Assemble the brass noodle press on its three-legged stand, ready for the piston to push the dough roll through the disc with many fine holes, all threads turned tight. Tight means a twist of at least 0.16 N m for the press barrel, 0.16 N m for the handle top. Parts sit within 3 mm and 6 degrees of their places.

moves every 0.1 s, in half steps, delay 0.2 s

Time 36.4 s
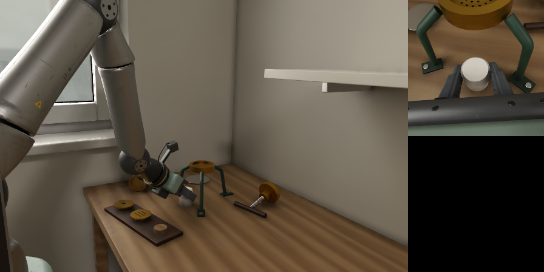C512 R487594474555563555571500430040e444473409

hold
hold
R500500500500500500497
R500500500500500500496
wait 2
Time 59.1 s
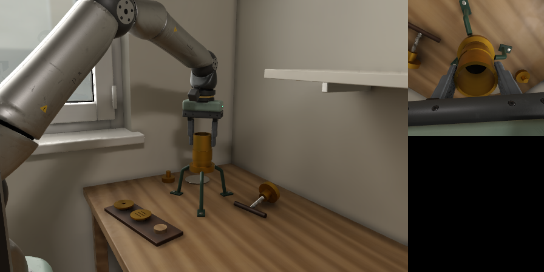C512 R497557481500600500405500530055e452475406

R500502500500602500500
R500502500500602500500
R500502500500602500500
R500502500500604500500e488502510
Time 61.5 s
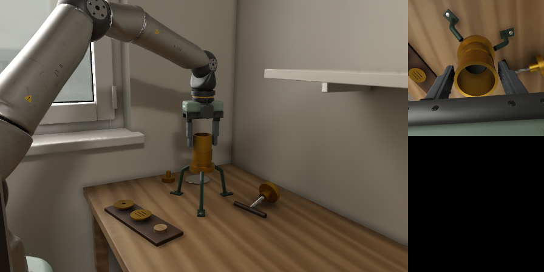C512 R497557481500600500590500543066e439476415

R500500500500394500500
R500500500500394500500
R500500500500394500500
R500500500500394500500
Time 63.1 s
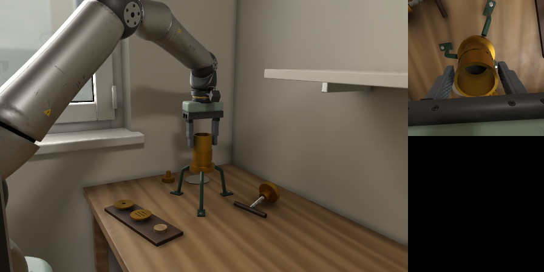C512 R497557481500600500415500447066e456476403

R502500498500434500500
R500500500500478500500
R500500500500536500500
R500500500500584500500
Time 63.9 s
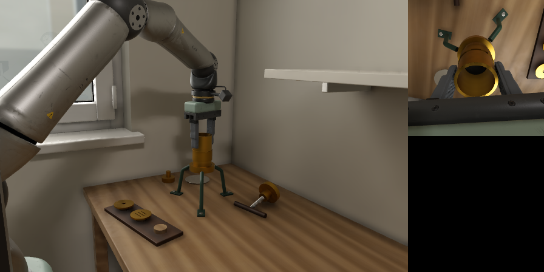C512 R497557481500600500426500432055e458476402

R500500500500608500500e486498512
R500500500500606500500
R500500500500606500500
R500500500500608500500
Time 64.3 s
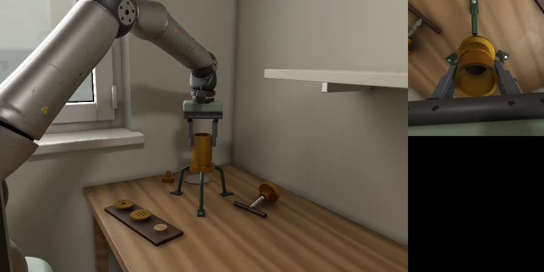C512 R497558481500600500400500507055e453475405

R502500500500608500500
R502500500500606500500
R502502500500606500500
R502502500500608500500
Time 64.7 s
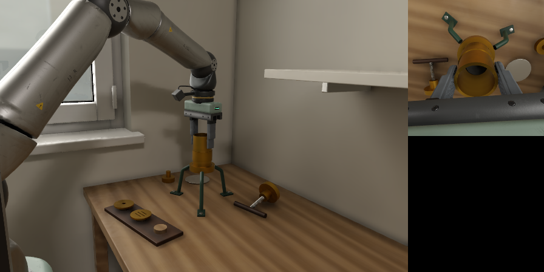C512 R497558481500600500437500578055e448475408

R502502500500608500500
R502502500500608500500e488502510
R502502500500606500500
R502502498500606500500
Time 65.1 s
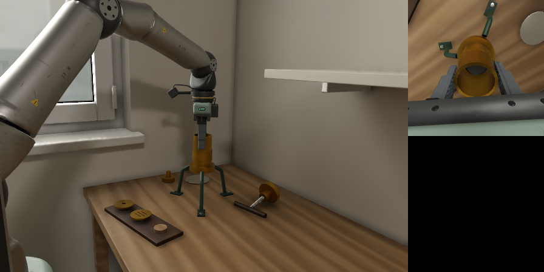C512 R496558481500600500513500599055e444475412

R502500498500608500500
R502500498500602500500
R502500498500576500500
R502500498500550500500
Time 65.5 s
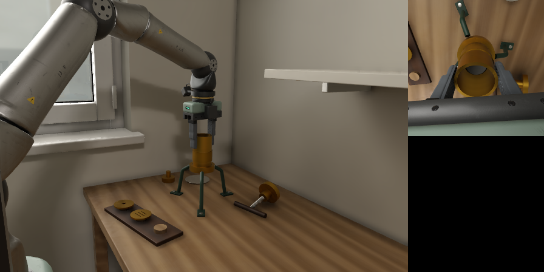C512 R497558481500600500581500558055e440476414

R502500498500538500500
R502500498500536500500
R500500498500536500500
R500500498500536500500
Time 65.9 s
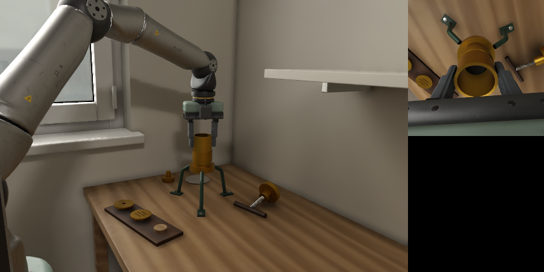C512 R497558481500600500598500518055e438477416

R500500498500536500500
R500500498500536500500
R500500500500540500500
R500500500500540500500
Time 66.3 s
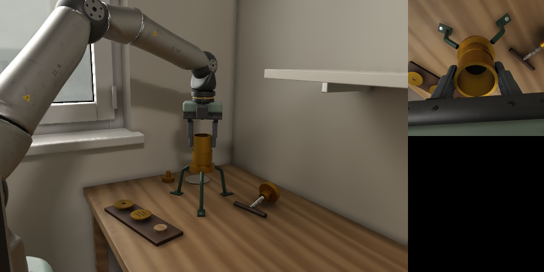C512 R497558481500600500600500495056e436477417

R500500500500538500500
R500500500500540500500
R500500500500530500500
hold
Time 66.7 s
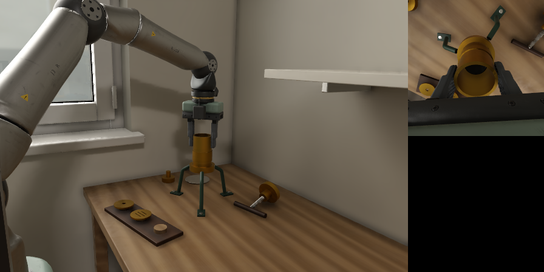C512 R497558481500600500595500469055e435478419

hold
R502500500500506500524
hold
hold
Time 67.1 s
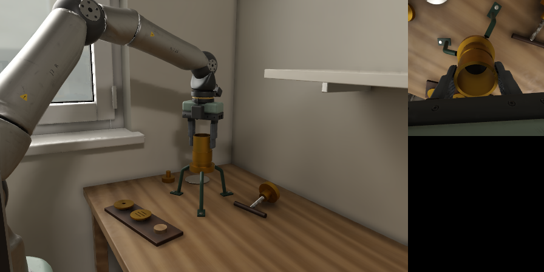C512 R497558481500600500591500458055e434478419

hold
hold
hold
R498482500
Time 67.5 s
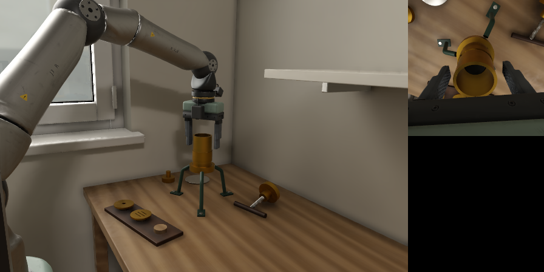C512 R497558481500600500590500456079e434478419

R500462502
R504444510502496500500
R507442526504494500494
R497478552508488498500
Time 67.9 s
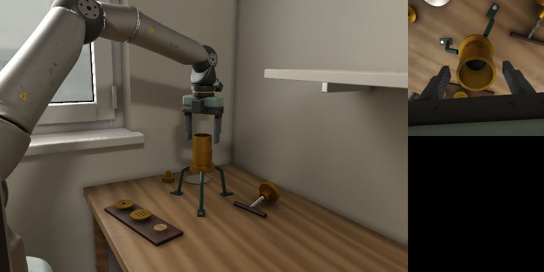C512 R497552482500600500590500456079e434477418

R485524574514480498490
R463558573516476498500
R447570561514478496490
R435574557514478496500e478504510
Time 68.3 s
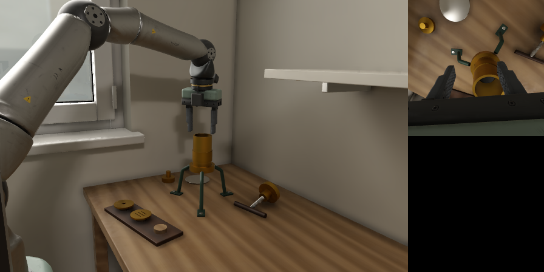C512 R495551494501600508594502467064e436480421

R437576555516478496490
R439574553516480496500
R437572553516480496491
R441568549514480496500
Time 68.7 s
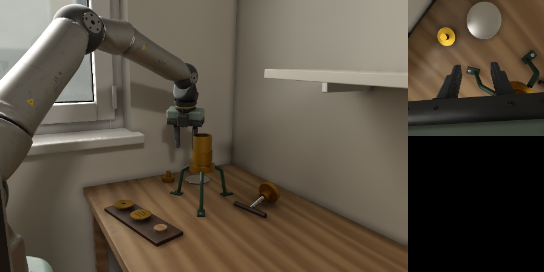C512 R482567506501598519599502484044e432482424

R447562543512482496497
R459546533510486498500
R476530522508492498500
R490512510
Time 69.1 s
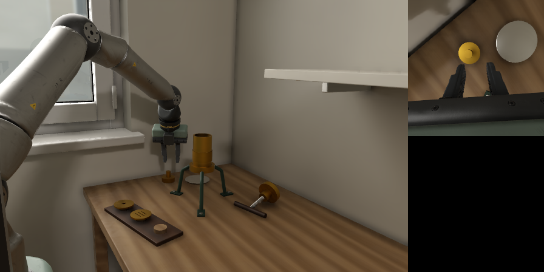C512 R470580515500596528600501497032e428486428

R496504504
hold
hold
R498512502500498500500
R498524506500498500495
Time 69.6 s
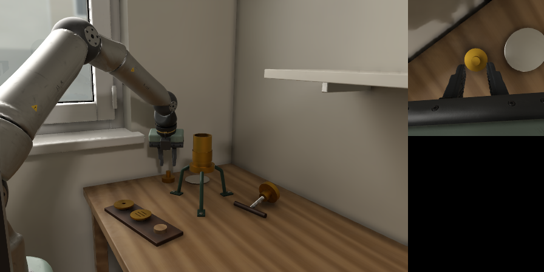C512 R467584519500595531600500500032e428488429

R500532512
R502534512500500500496
R500530510
R500522506
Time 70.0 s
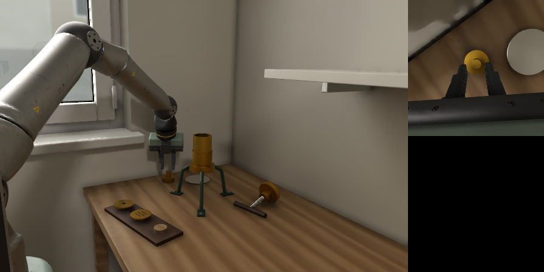C512 R467589520500595531600500501027e429490431

R500512504
hold
hold
R500498500500500500477
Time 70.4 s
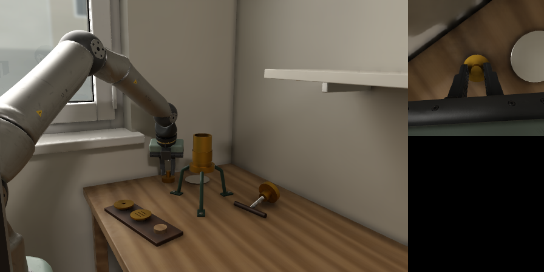C512 R467594521500595531600500501022e429494434

hold
R500500500
hold
hold
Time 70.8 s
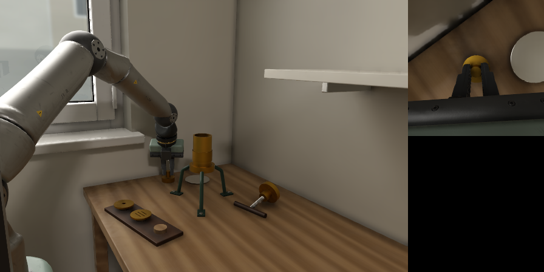C512 R467594522500595531600500501014e429494434

hold
R500482500
R502464498
R510442490
R520428482500502500500
R535418471
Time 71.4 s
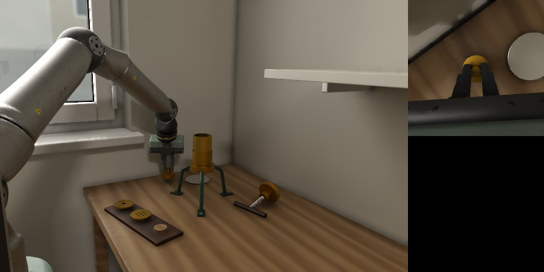C512 R467589521500595531600500501014e429492433

R545418461500502500500
R551420455e521458458
R551420455500502500500e521462458
R551418455500504500500e517466462
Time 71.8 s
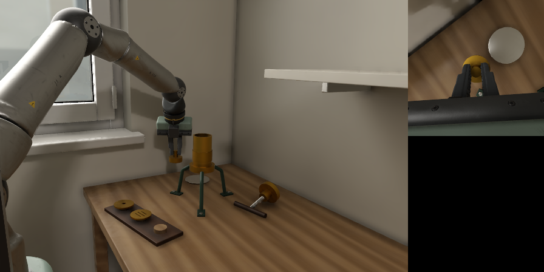C512 R475571514500595531600500500014e430484426

R549420457
R551420457500502500500
R553420455500504500500
R549422453
